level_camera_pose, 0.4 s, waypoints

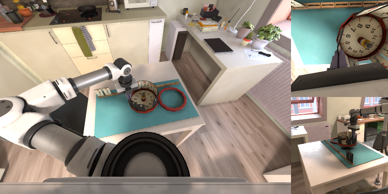R -101 530 384, 0 100 0, 91 -1 41, 2. Base. Head 0 54. Camera 1425, 0 81 59, 100 0 0
R475632346500600500591499541002 B500500500 E500500

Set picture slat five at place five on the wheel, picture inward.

R475637346501600500591499540000
